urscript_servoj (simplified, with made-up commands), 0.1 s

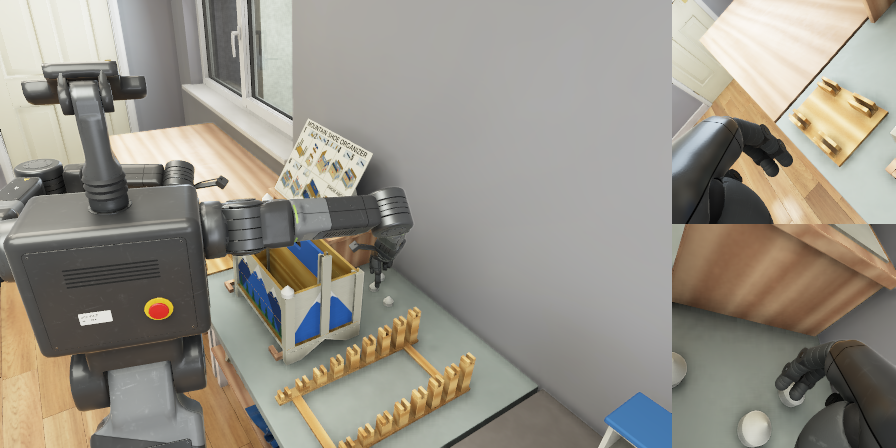R joints 67 84 -115 68 141 -10 -39, 352 -669 831, 0 0 -100, 97 -26 0, 60, tips 15 9 124, 24 84 125, 6 84 125, -10 40 66, -22 39 59. L joints 87 -1 -90 101 49 -98 98, 406 -120 1061, 3 1 -100, -100 0 -3, 60, tips 15 -9 124, 24 -84 125, 6 -84 125, -10 -40 66, -21 -39 59. Torso joints 383. Base. Camera -794 -158 1719, 83 -27 -49, -28 -96 4
right: servoj([1.1680, 1.4713, -2.0092, 1.1912, 2.4671, -0.1704, -0.6722])
right: rq_move(96)
right: set_thumb([0.015, 0.009, 0.124])
right: set_index([0.024, 0.084, 0.125])
right: set_middle([0.006, 0.084, 0.125])
right: set_ring([-0.010, 0.040, 0.066])
right: set_little([-0.022, 0.039, 0.059])
left: servoj([1.5269, -0.0174, -1.5665, 1.7608, 0.8611, -1.7151, 1.7180])
left: rq_move(96)
left: set_thumb([0.015, -0.009, 0.124])
left: set_index([0.024, -0.084, 0.125])
left: set_middle([0.006, -0.084, 0.125])
left: set_ring([-0.010, -0.040, 0.066])
left: set_little([-0.021, -0.039, 0.059])
set_torso([0.383])
set_base([0.000, 0.000, 0.0000])

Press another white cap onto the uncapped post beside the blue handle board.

right: servoj([1.1636, 1.4711, -2.0069, 1.1921, 2.4724, -0.1685, -0.6772])
right: set_ring([-0.010, 0.040, 0.065])
right: set_little([-0.021, 0.039, 0.059])
left: set_middle([0.006, -0.085, 0.125])
set_base([0.000, 0.000, 0.0002])
